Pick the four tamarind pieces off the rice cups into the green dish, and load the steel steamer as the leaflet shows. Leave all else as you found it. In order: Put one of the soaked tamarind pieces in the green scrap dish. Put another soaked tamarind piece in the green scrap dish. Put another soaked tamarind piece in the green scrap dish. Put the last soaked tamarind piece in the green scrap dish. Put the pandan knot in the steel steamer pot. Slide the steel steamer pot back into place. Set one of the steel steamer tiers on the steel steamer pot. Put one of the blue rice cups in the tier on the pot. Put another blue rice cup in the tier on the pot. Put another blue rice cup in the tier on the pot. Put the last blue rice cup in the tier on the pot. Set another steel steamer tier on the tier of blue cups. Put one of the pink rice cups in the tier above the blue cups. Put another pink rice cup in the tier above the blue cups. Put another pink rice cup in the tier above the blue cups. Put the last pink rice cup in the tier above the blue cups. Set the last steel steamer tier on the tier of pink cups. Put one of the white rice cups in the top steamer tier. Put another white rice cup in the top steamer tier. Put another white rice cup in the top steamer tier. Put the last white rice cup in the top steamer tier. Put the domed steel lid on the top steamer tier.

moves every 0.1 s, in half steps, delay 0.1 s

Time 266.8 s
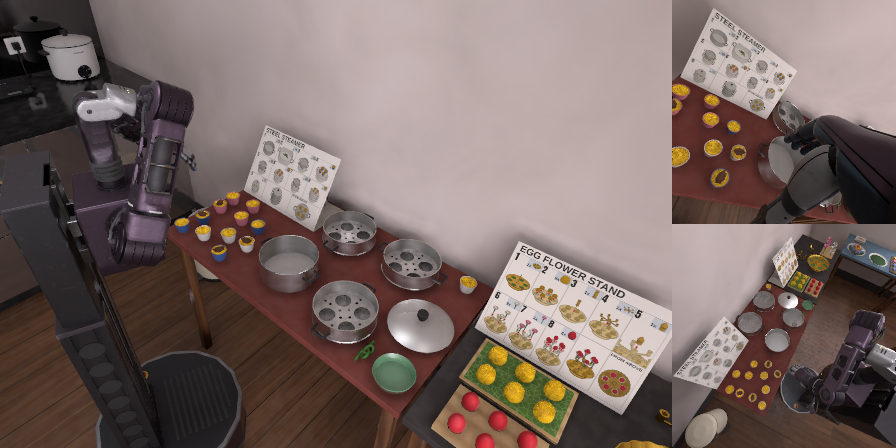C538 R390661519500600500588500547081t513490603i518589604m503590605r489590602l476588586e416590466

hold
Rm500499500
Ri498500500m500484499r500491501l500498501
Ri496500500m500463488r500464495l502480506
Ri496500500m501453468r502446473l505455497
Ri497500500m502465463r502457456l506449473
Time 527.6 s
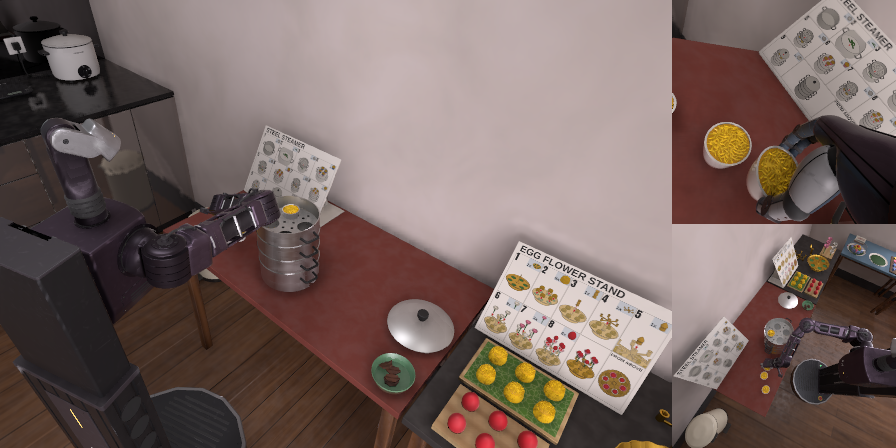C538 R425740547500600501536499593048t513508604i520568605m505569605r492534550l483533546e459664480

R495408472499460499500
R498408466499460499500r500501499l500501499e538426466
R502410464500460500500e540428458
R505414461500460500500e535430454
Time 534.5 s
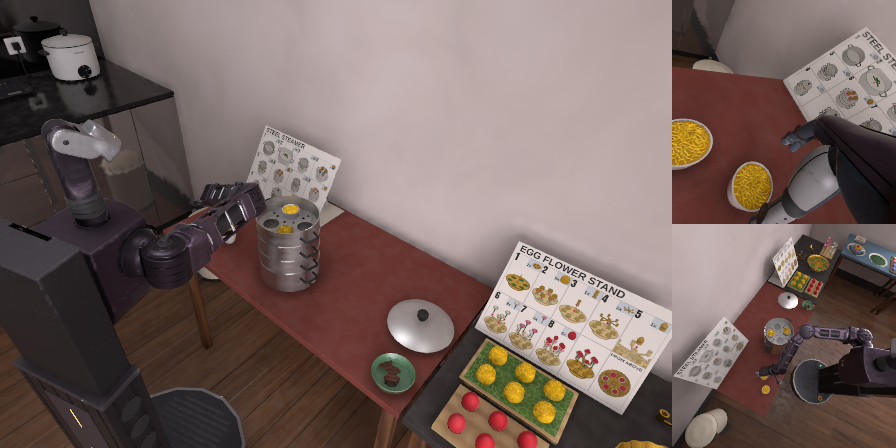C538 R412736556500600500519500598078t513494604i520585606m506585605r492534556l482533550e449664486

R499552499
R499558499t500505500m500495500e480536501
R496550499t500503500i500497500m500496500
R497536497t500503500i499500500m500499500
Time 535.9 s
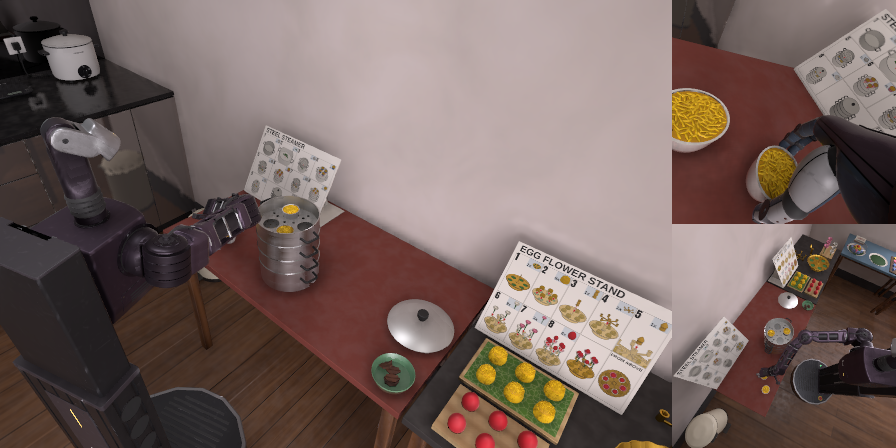C538 R412750556500600500519500598060t513503605i520576606m505575605r492534556l482533550e444674485

Rt500503500i500497500m500495500
Rm500495500
Rt500503500i500497500m500495500
Ri500497500m500499500
Rt500498500i500497500
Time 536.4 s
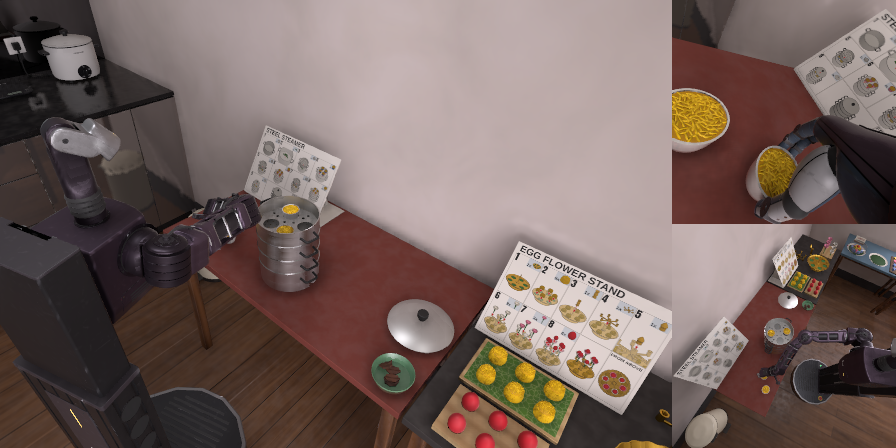C538 R412750556500600500519500598052t513506605i520571606m505569606r492534556l482533550e444674485

Ri500497500
Ri500497500
Rt500498500i500496500
Ri500496500
Rt500504500i500499500m500497500r500500499
Rt500511500i500497499m500494499r500500498l500500498
Rt501516499i499495499m500493498r500500497
Ri499493499l501500498
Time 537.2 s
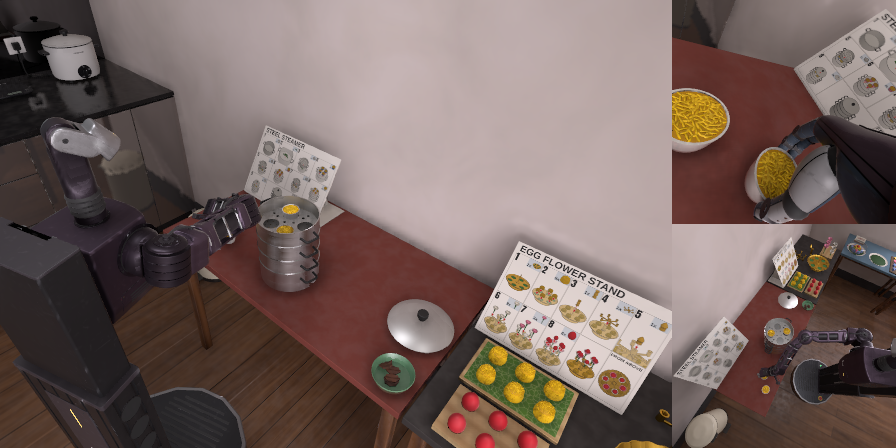C538 R412750556500600500519500598050t513505605i520568606m505567605r492534555l482533550e444674485

R499486499t501514499i499491499m500491498r500500498l501500498
R499464499t500514499r500500498
R504438496r500500498l500500498
R512416487500498500500r500500498l500500498e538434496
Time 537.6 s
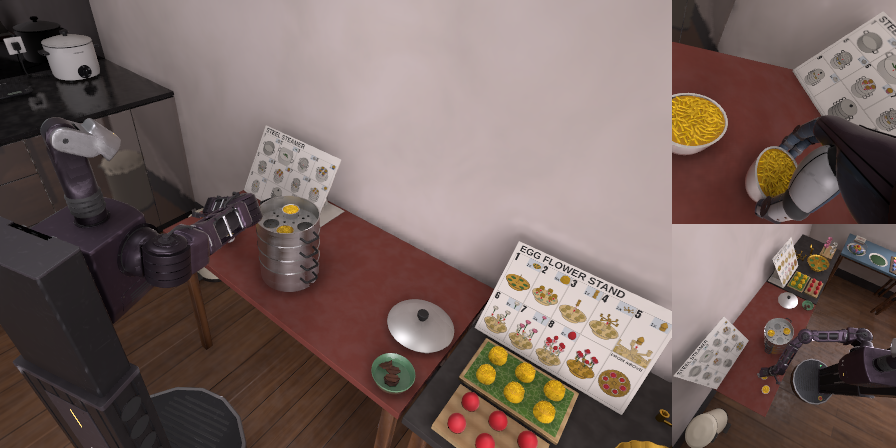C538 R412749556500600500519500598048t513506605i520567605m505567605r492533553l482533547e445672485

R521402479500496500500
R528394474r500500498l500500498
R532394470500496500500
R535396467499496499500e552424466
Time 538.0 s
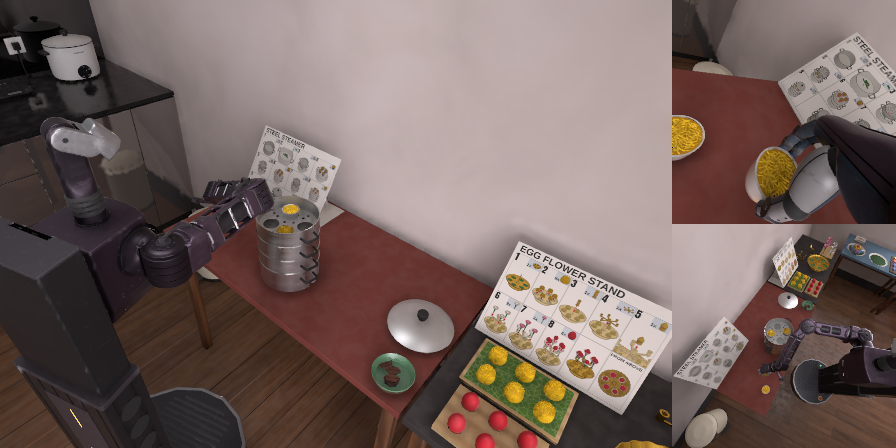C538 R416728552500600501517499598048t513506605i520567605m505566605r492533550l482533545e455657483

R539396465499496499500r500501498l500501499e549424460
R540400463499496499500e545428455
R544402459499496501500
R547406456499496501500
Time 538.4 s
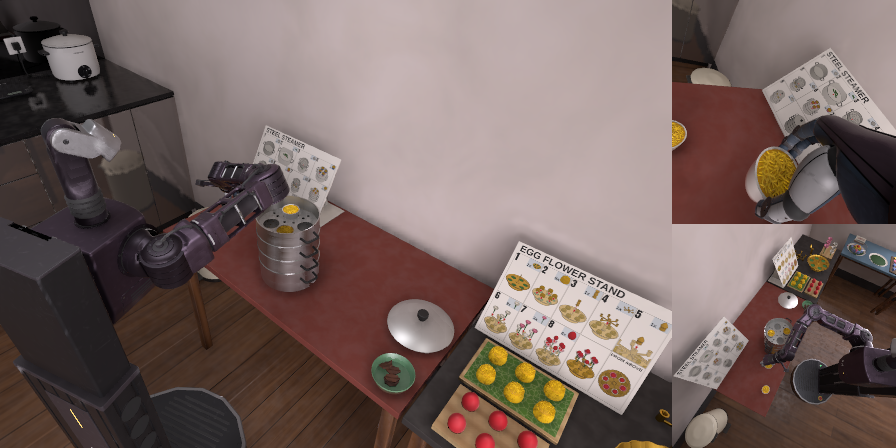C538 R425707545501600501514499599048t513506605i520567605m505566605r492534548l482534544e466642474

R552410453
R555416450499496499500
R562424445499496499500t501515499r500501499l500501499e545462422
R570434439499496499500e547474413
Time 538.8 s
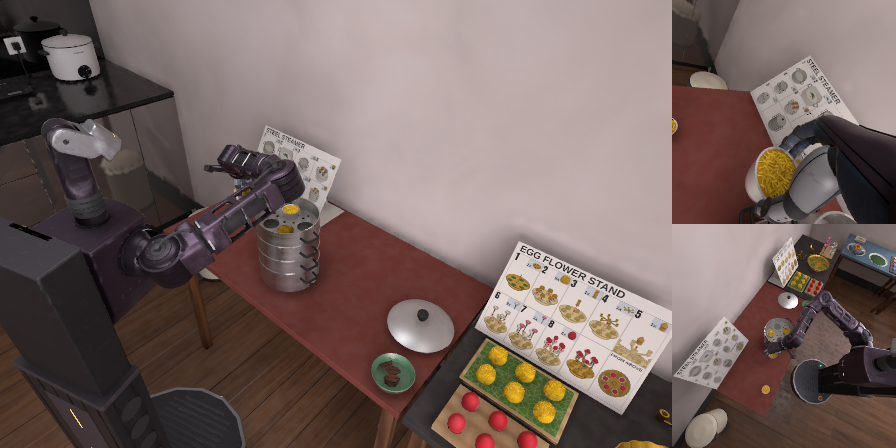C538 R436688536500600501512499599048t513506605i520567605m506566605r492534548l482534543e477632461

R573454436e547490411
R574480434499496501500e544508411
R566506443
R547526459499496499500
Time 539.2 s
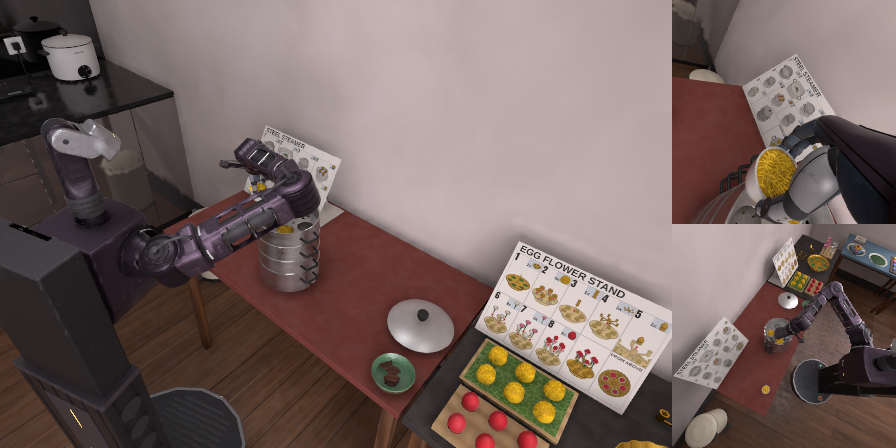C538 R451679523500600501509499600048t513506605i520567605m506566605r492535547l482535543e486630442

R526530477
R508516491
hold
hold
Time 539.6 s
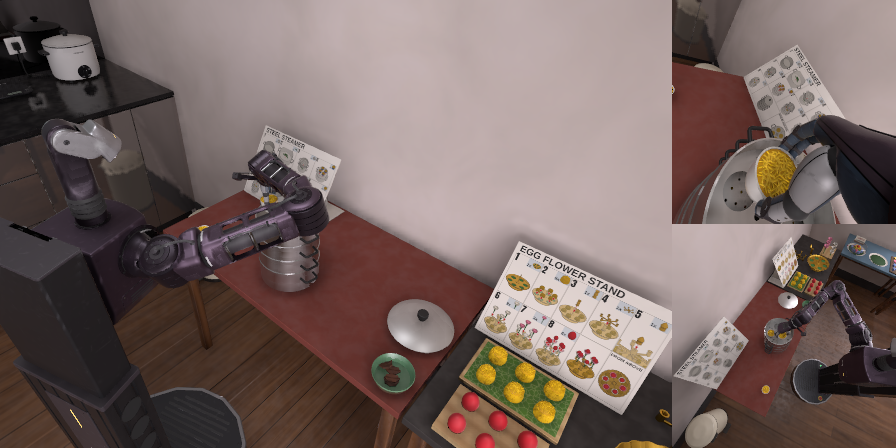C538 R459684517500600501508499600048t513506605i520567605m506566605r492535547l482535543e490634435

R500526503
R500552506
R499564507
R499562504
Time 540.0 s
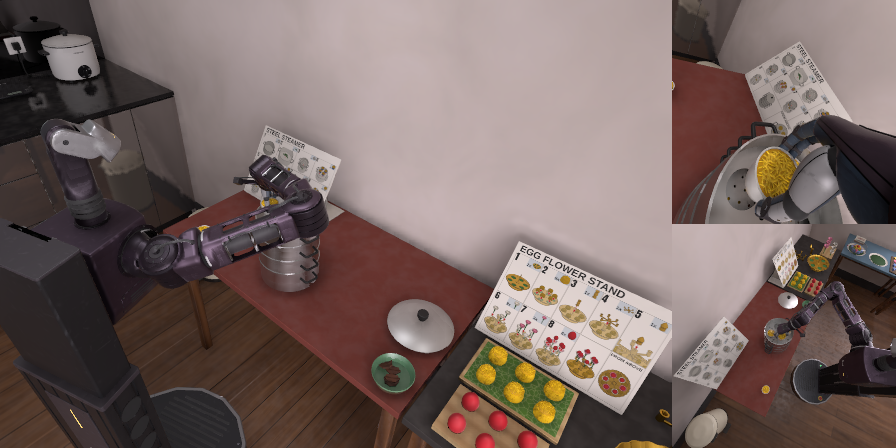C538 R459689518501600500508499600048t513506605i520567605m506566605r492535547l482535543e491636436

R499554501e503518505
R499540499
R496526499
R496516499
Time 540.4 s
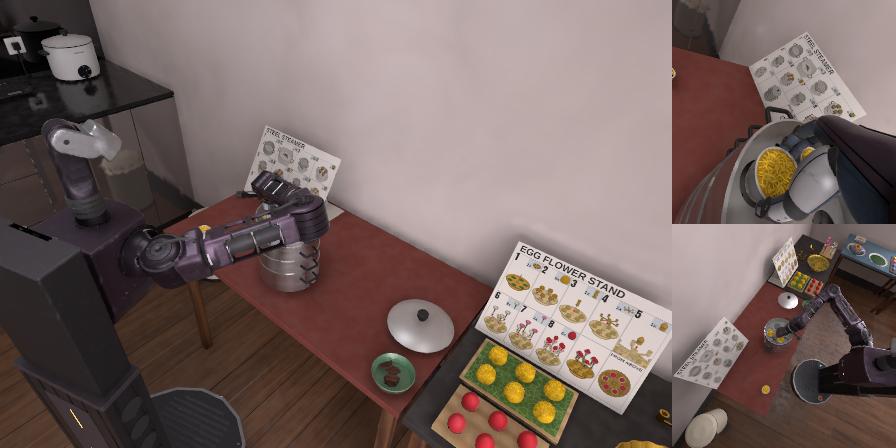C538 R459701518501600500508499600048t513506605i520567605m506566605r492535547l482535543e491641438

hold
R499500499
R499500499
hold
Rt500511499i500494499m500494499r500501500
R497496500t500504500i500498500m500498500
R497490500t500499500i500501500m500501500r500499500
